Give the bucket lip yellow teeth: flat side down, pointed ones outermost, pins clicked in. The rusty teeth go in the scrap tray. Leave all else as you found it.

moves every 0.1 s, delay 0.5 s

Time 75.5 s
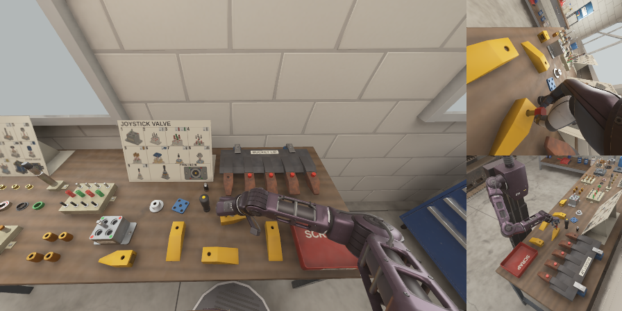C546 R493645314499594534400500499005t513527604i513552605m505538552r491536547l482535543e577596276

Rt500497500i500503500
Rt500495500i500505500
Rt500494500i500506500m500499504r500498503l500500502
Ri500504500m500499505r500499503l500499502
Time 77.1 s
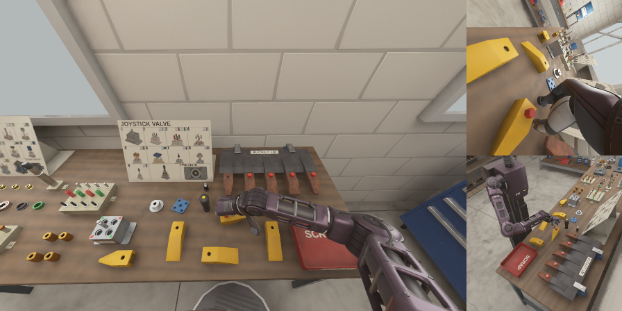C546 R493644314499594534400500499016t512519604i513559605m505537561r492534554l482533548e577596277

Rt500499500i500501500l500500501
Rt500493501i501509501m499501509
Rt500482501i503519501m499508526
Rt500475499i506525499m498532539
Rt500478498i504518498m500550531
Ri504510498m501539514
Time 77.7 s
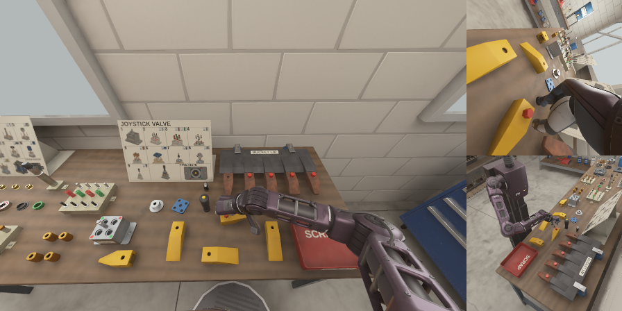C546 R493643314499594534400500499016t512519604i513560605m505537563r492534556l482533550e577596277

Ri502504499m501524502
hold
hold
R499488503t500511501i500488501m500489499
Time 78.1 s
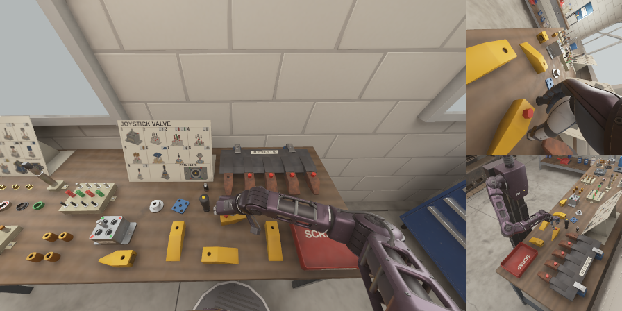C546 R493643314499594534400500499068t512495605i518585605m504566604r492534556l482533550e577596277

R499477510
R500479525t500507501i500489500m500489500
R501488540t500504500i500497500
R501496550t500504500
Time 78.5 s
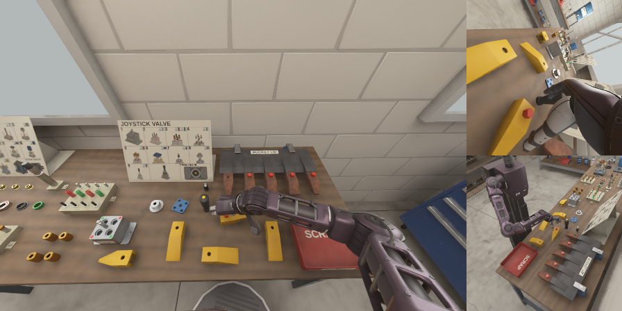C546 R493643314499594534400500499081t512490603i520589604m505589606r492534556l482533550e577596277

R501501553t501519499i500493500m500492499r500500498l500500499
R502503552t500505500i500497500m500497499r500499500l501500500
R502506547t500497500i500501500m501501500
R501517532r500500501l500500501
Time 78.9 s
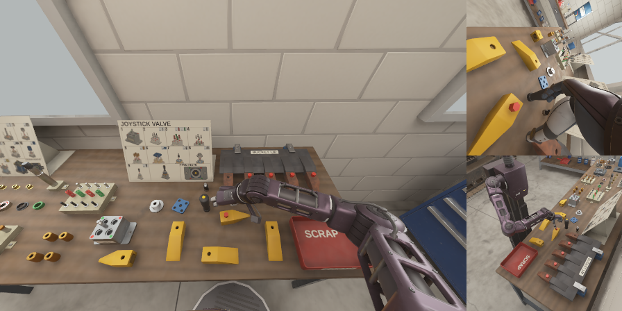C546 R493636322499594534400500499064t512500605i520576605m505577605r492534556l482533550e577591281

R500528517t500503500i500497500m500495501
R499528506t500503500i500497500m500495500
R499522500t500503500i500497500m500495500
R499512498t500503500i500496500m500494500
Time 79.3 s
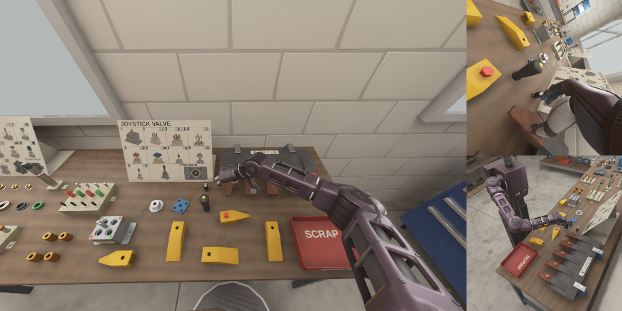C546 R494636344499594534400500498049t513511605i520572606m505571605r492534555l482533550e568586288

Rt500504500
Ri500496500m500500499
Rt500504500i500495500
Rt500504500i500495500
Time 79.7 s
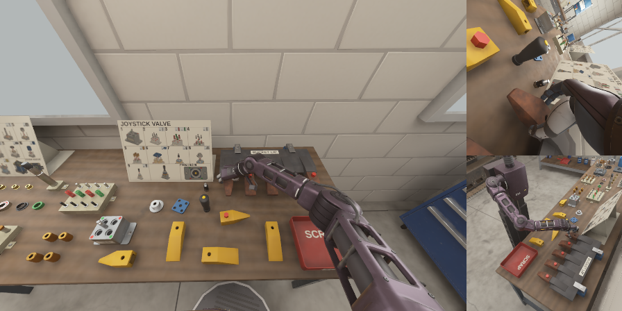C546 R495646351499594534400500499049t513509605i520571606m505569605r492534556l482533550e559590289

R500500500t500501499i500500499
Rt501515497i499492499m500492499r500500499l500500499
Rt502531490i499483496m499484496r500500497l500500498
Rt504541483i498475494m499479493l501500498
Ri498476494r500500498l501500498
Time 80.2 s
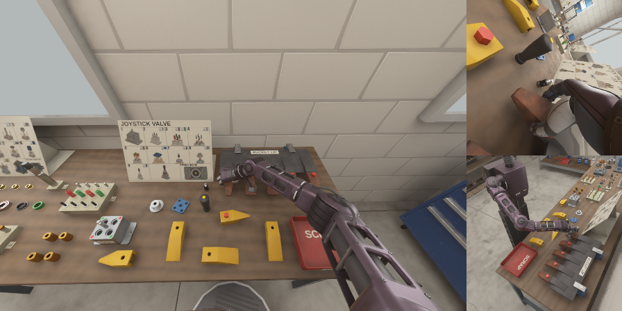C546 R495649351499594534400500499042t513513605i520567606m505568605r492534556l482533550e558592288

Rt504541482i498475493m500478493r500500498l501500498
Rr500500498
Rm499478493r500500498l500500498
hold
R500500498t505541482r500500498l500500498
R500500495
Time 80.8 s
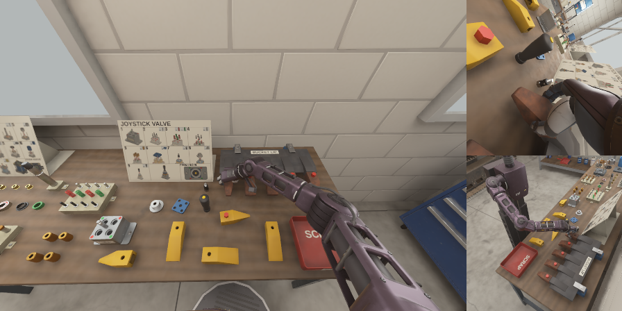C546 R495649351499594534400500499038t513516604i520566605m505566605r492534553l482533548e558592288

R500499491r500500498l500501498e509497499
R499499483
R499498476
R499497477498500500500t506541481r500501499l500501499
R499496483496500500500
